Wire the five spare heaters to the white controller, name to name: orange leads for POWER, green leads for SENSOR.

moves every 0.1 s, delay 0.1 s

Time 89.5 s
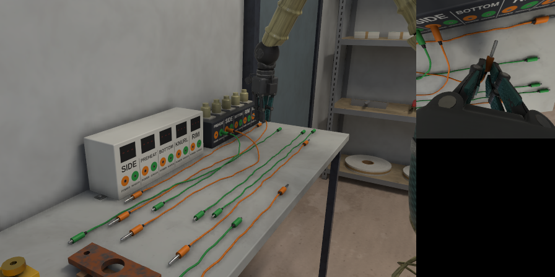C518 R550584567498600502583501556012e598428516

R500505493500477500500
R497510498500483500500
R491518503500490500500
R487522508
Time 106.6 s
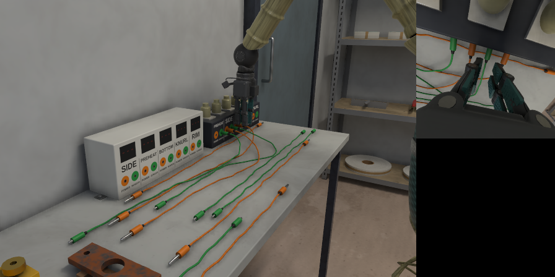C518 R532585565498600501557500582024e592434522

R514497517498521501500
R515500524498527502500
R517500527498531503500
R519499528498533504500
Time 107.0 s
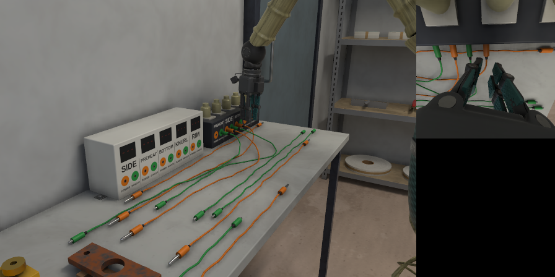C518 R538584573495600498581505558024e596432523

R519499528498533504500
R518499528499533504500
R518500528500532504500
R518500527500532504500
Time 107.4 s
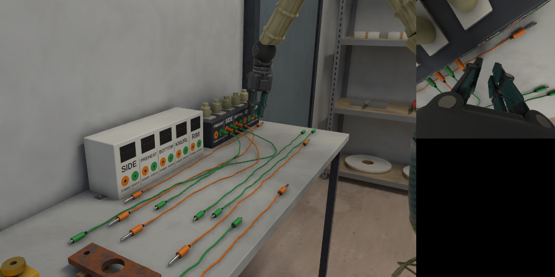C518 R546584586488599499599512511024e599433527

R518500527501532504500
R517500526501530503500
R514500523502527503500
R509505519502521503500
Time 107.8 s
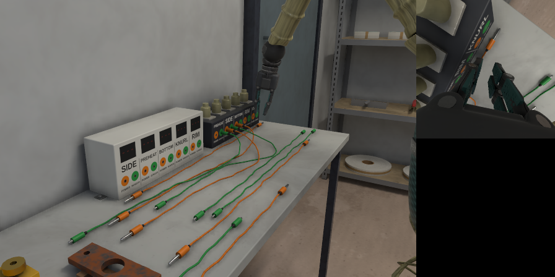C518 R553584598484599506592517466024e598434528

R505511515501514502500
R500514510501507500500
R496514505501502500504
R496509501
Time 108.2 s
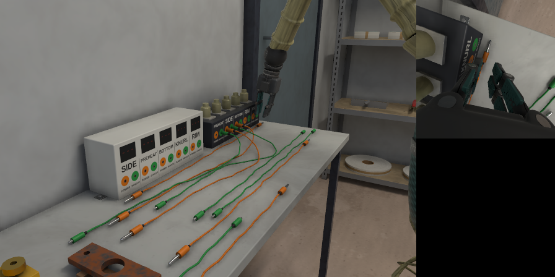C518 R554589604483598510584519450024e595437531

R499505500
hold
R499501499
hold
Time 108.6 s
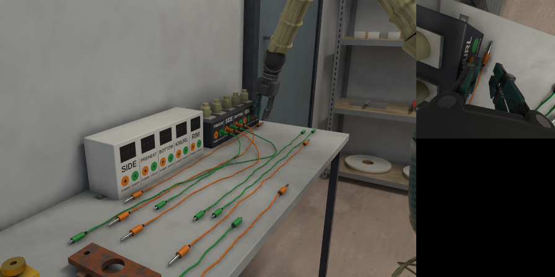C518 R554591604483598510584520450028e594439533

hold
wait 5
R501499499
hold
R500499500
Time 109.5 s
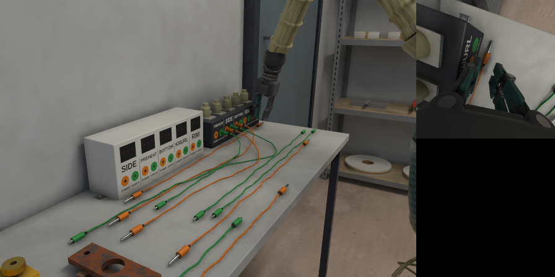C518 R554591604483598510584520450028e594439533

hold
R499501500500500500490
R497507501500501500500
R494515503500503500500
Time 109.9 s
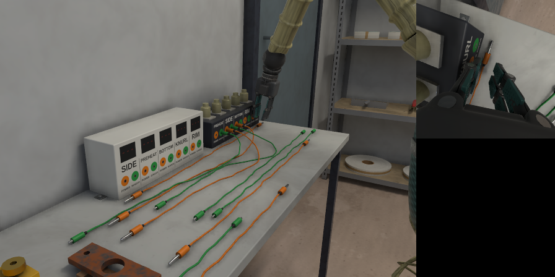C518 R553592604483598510584520450023e594439533

R493522504
R495524503500502500500
R498517501
R500510499
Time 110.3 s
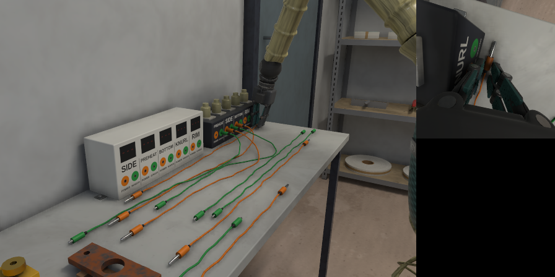C518 R551601606484598510582519446018e590445537

hold
R500504499500500500483
hold
hold
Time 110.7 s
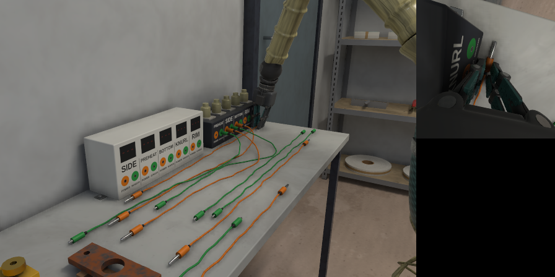C518 R551602605484598510582519446013e590446539

hold
hold
hold
R499492500
R499480500500499500500
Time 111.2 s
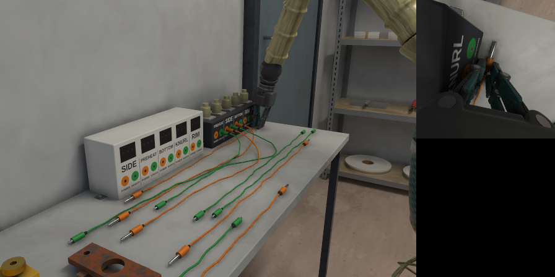C518 R551602605484598510582519446013e590446538

R500466498500498500500
R502459497500496499500
R505466496499490498500
R507478495499483498500
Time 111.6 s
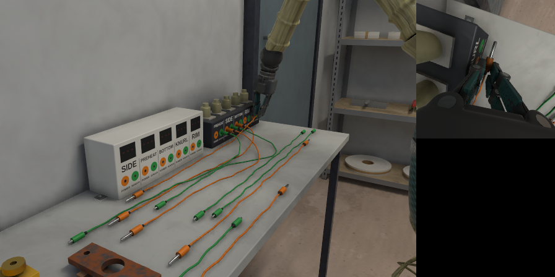C518 R551588605484598510585519451013e592439531

R511490495499475497500
R515497492498469496500
R515500491499467496500
R515500491499466495500
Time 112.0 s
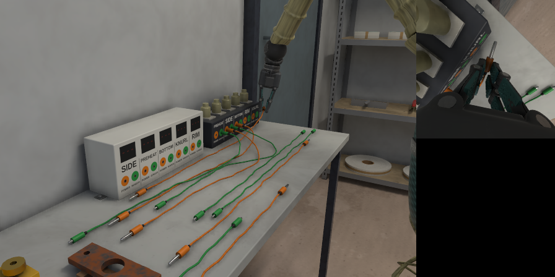C518 R557584602486599502598514488013e602435533

R515500490500466495500
R515499490501466495500
R516499491501466496500
R515499491501466496500
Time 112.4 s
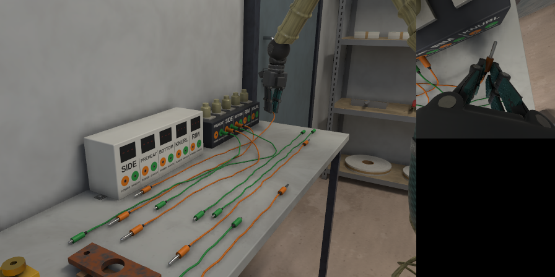C518 R564584598493600498592507539013e611434538

R514501492502468496500
R512501492502471496500
R508504494502477497500
R503508498502483499500
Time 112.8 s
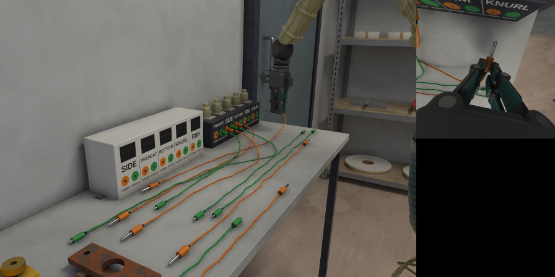C518 R570584595499600499565502576013e618432540

R495517504501490499500
R488522509
R485516510
R486506509
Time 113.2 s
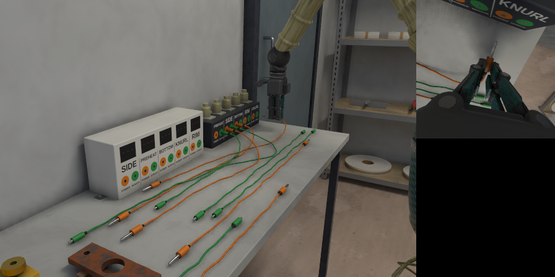C518 R566592598500600500555500584013e615436544

R490500506
R494499503
hold
hold
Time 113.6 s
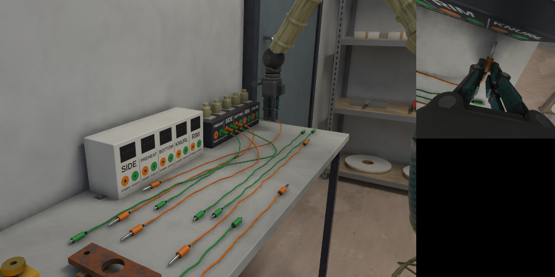C518 R563592600500600500555500584013e612439546

R500499500
hold
R500500500500499500500
R499500500
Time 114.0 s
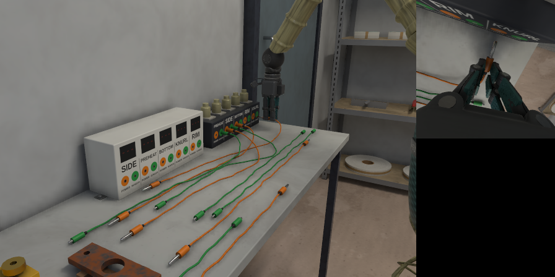C518 R563592600500600500555500584013e612439546

R497499501
R495499502
R495499503
R496499503
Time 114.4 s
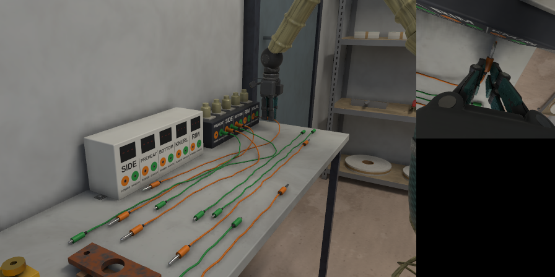C518 R561592601500600500554500584013e612440547

R496499503
R495500503
R495500503
R496500502
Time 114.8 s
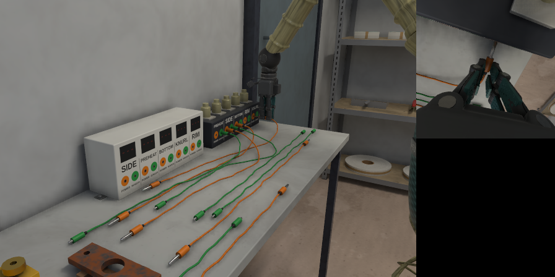C518 R559592603500600500554500584013e611441547

R495499503
R495500503
R495500503
R495499503
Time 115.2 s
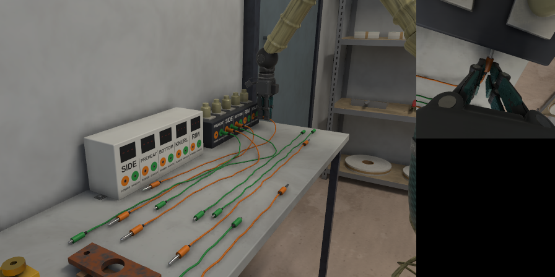C518 R557592604500600500554500584013e610442548

R495499504
R495499504
R495499503
R494499504
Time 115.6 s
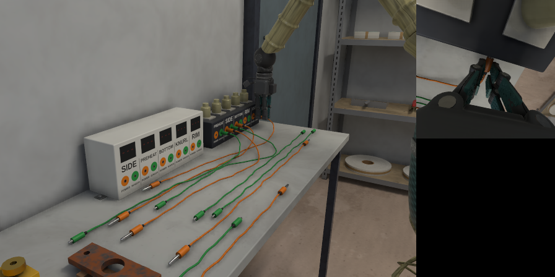C518 R555592605500600500554500584013e609443549

R493499505
R494500505
R495500504
R495499504
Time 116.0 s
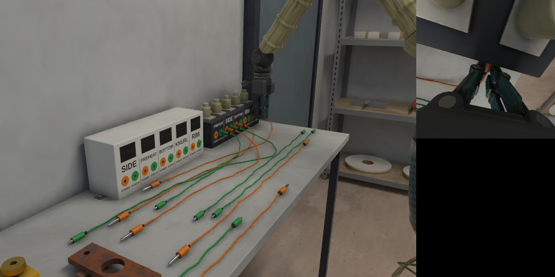C518 R554592606500600500554500584013e607444549

R495499504
R495500504
R494500504
R493500505
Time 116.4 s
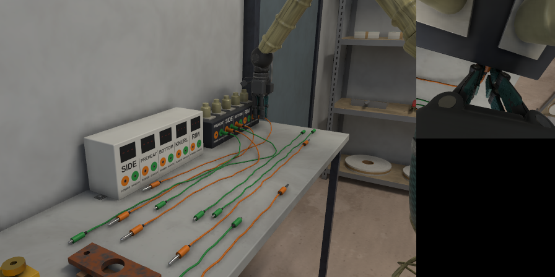C518 R553592606501600499554500584013e607445549

R492500506
R491500507
hold
R499501501500500500500
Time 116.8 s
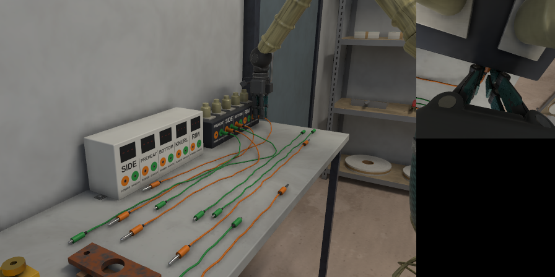C518 R553592607502600498554501584013e606445550

R499500501501500501500
hold
hold
R499500501
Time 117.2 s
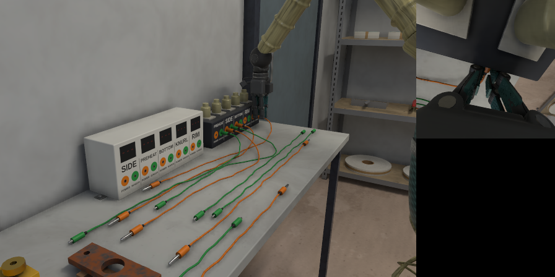C518 R553592607502600499554500584012e606445549

hold
R499500501501500501500
R499499501502500502500
hold
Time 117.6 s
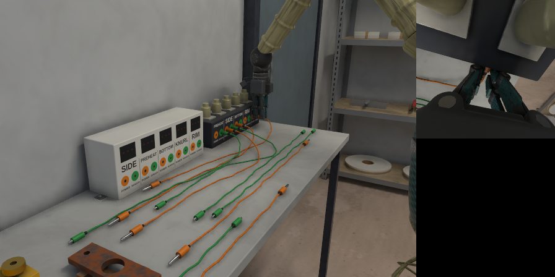C518 R553592607501600499554500584012e606445549

hold
R499499501501500501511
R498499501
R499498501
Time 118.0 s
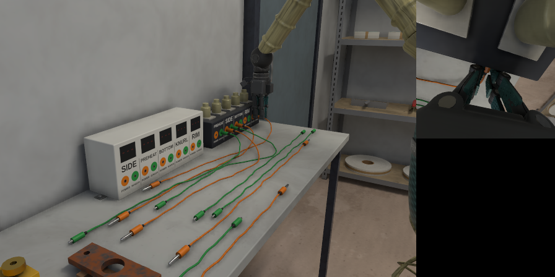C518 R553592607500600499554500584019e607445549

R499498499
R500496498
R501494498500500500532
R504488497
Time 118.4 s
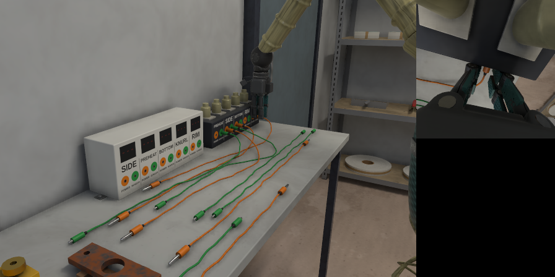C518 R552591607500600500554500584027e607444549

R507482494500501500500
R509482488500505500500
R510486482500511500500
R512493474500518500500
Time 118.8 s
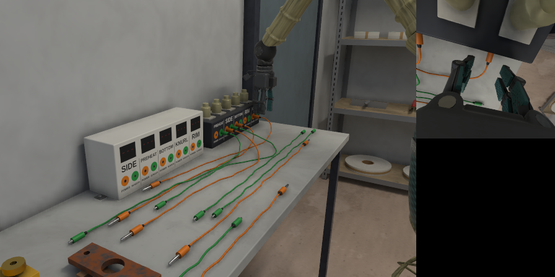C518 R556585603499600500559500581056e610439545

R515497467500524500500
R517499461501529500500
R518499458501532501500
R519500457500533501500
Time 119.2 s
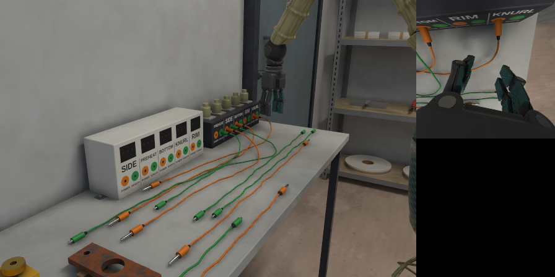C518 R563584589499600501585500553056e607432532

R519500458500532500500
R519500458500532500500
R518500456500532500500
R519499457500532500500
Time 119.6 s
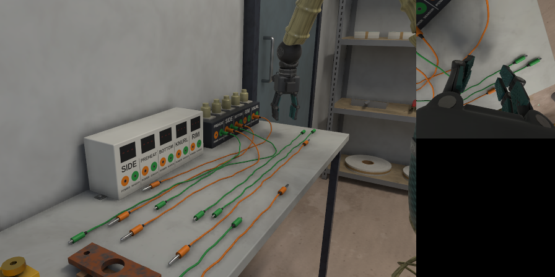C518 R572584570499600502600501506056e603425515

R519500458500532500500
R517500461499530500500
R515502466499526500500
R511507474500520500500
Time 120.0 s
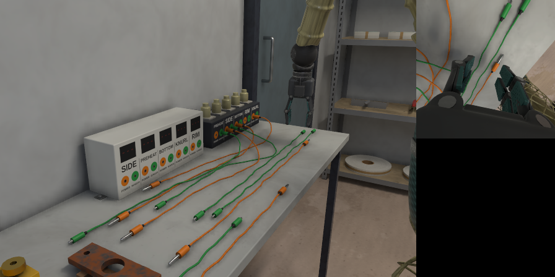C518 R580584553500600502592501460056e599421499

R508513482500513500500
R504515491499506500500
R501515497499502500500
R500511500
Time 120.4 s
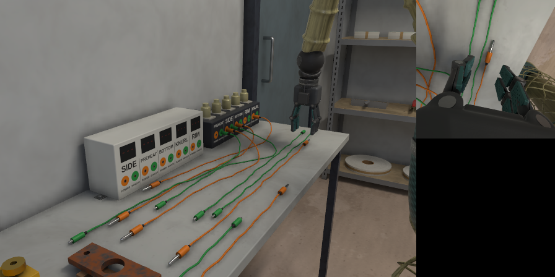C518 R583590547500600502583501445056e597422497

R500506500
hold
R500500499
hold
hold
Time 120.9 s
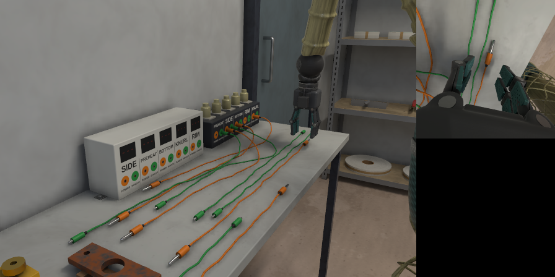C518 R583592546500600502583501445056e596424501

R501507500500499500463
R501514500
R501518500
R501518500
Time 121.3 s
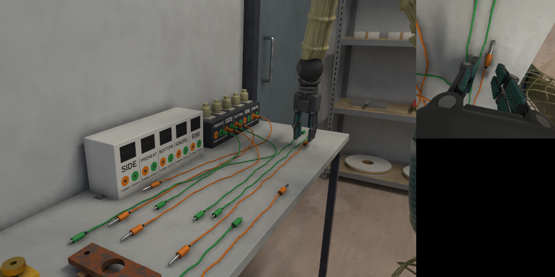C518 R584596547500600502584501445024e595425505

R501513500
R500507500
R503503497
R506501494
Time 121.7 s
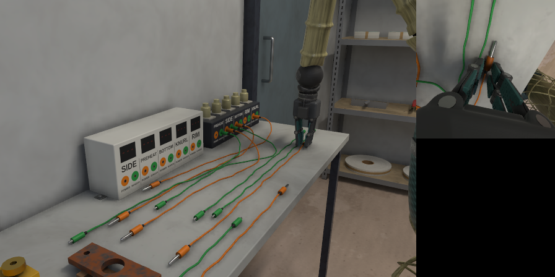C518 R584601547500600502584501445019e594429512

R506500495
R504500498
R501504499
R499507500
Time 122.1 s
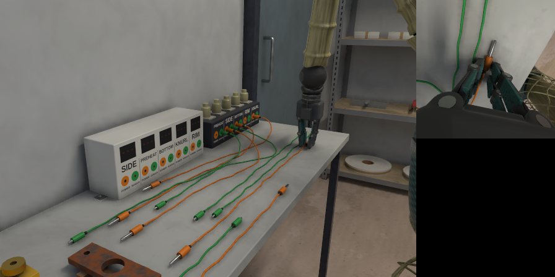C518 R586602545500600502584501445019e596428513

hold
hold
R499504501501500500481
hold
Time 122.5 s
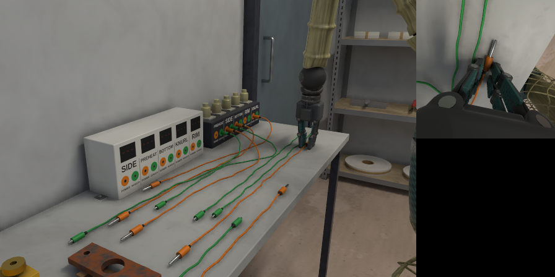C518 R586602545500600501584501445019e595429515

R499504501
hold
hold
hold
R499494500
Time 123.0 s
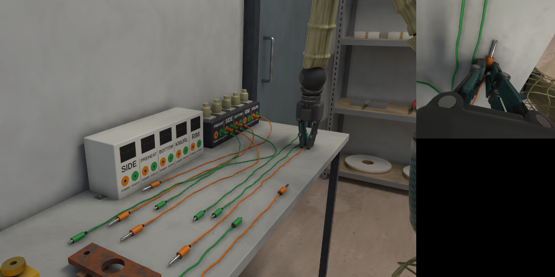C518 R586603545500600502584501446012e595429515

R499482500
R499467500500498500500
R498459501500496500500
R495464506500491499500
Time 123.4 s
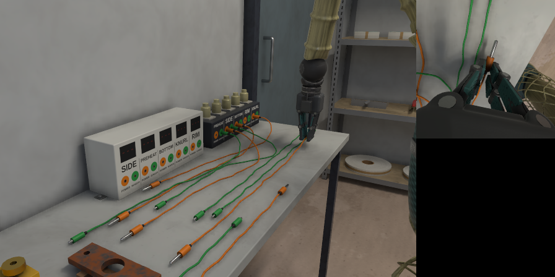C518 R586593545500600502585501447012e597424505

R492476513500484499500
R487489519500477499500
R484497523500471500500
R482500526500467500500
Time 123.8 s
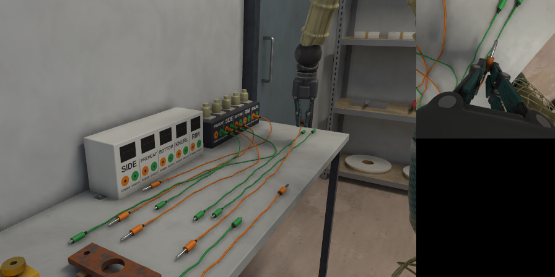C518 R581584552500600502596501473012e601420497

R482500526500466500500
R482500526500466500500
R482499526501466500500
R482500526501466500500
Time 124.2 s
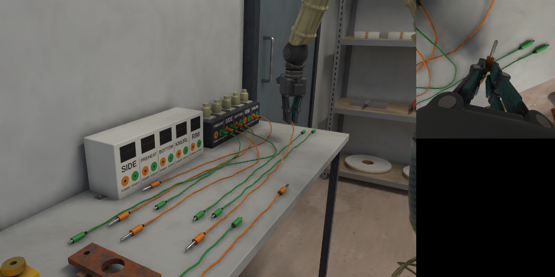C518 R573584563499600502597501524012e605422510

R482500525501467500500
R482500525500468500500
R483500524500469500500
R485504520501475500500
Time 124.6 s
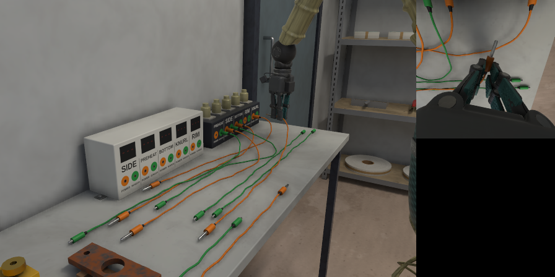C518 R565584574498600501573500568012e610425523

R486509517501481500500
R484518514500489500500
R483524513500495500500
R484518512
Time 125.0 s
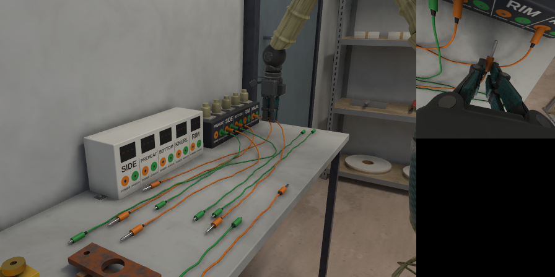C518 R558590581498600501555500584012e609432534

R486507509
R491500505
R494499503
hold
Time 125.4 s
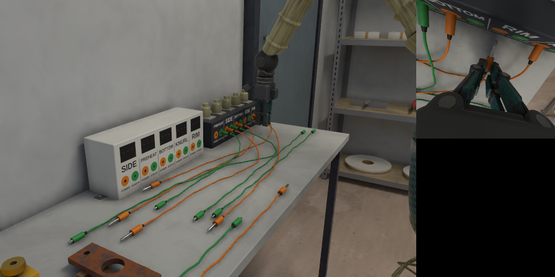C518 R552593584498600501554500584012e604437538

hold
hold
hold
R499499500
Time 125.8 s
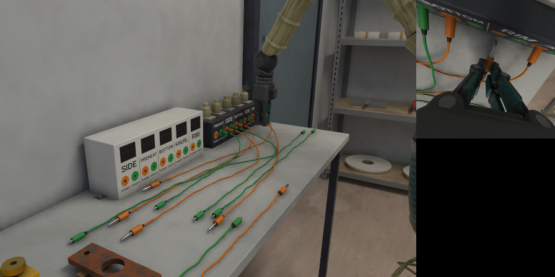C518 R552593585498600501554500584012e604437538

R498500502
R496500503
R495500502
R495500502
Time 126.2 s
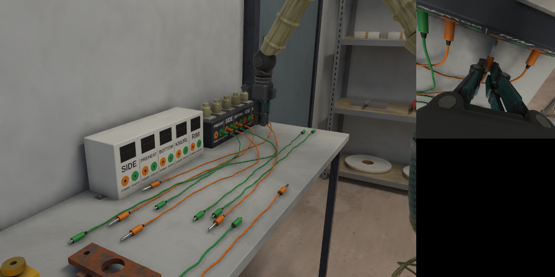C518 R550593586498600501554500584012e603438538

R496499502
R496499503
R495499503
R494500504
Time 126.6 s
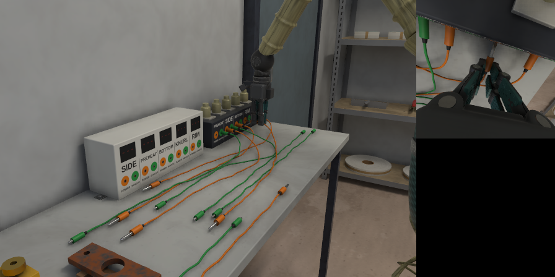C518 R549593587498600502554500584012e603438539

R495501503
R496500503
R495500503
R494500504
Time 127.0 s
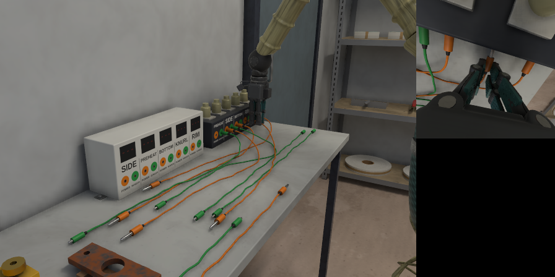C518 R547593588498600501554500584012e601439539

R494500504
R494499505
R493500505
R492500506
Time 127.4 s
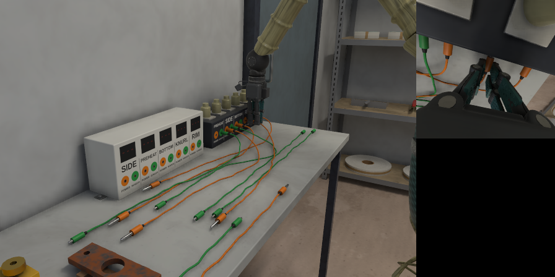C518 R545593589499600501554500584012e600440540

R490500507
R491500506
R492500505
R493500505
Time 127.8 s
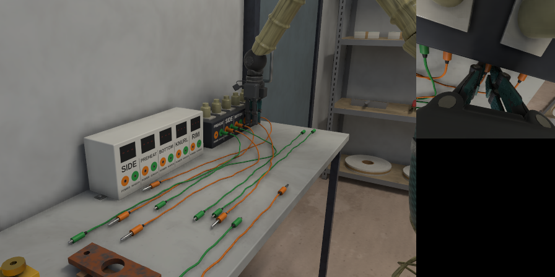C518 R543593590499600501554500584012e599441540

R493500505
R492500505
R491500506
R490500507
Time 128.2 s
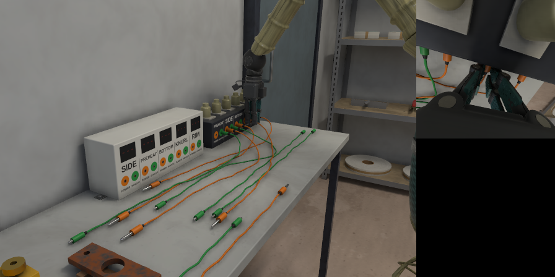C518 R543593590500600500554500584012e599442540

R489500508
R499501501501500501500
hold
hold
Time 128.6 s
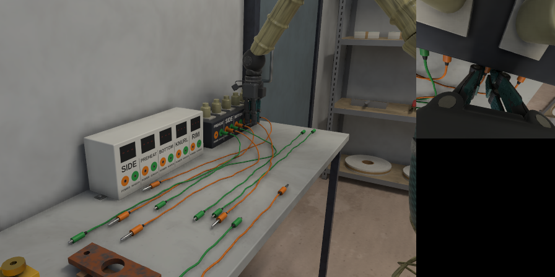C518 R543593591500600500554500584012e599442540

hold
R499500500
R500500500
R500500500501500501500
R502500499
R502499499
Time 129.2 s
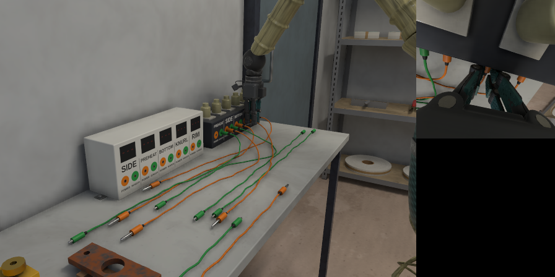C518 R543593591499600501554500584012e599442540

hold
hold
R502499499501500501512
R501499499
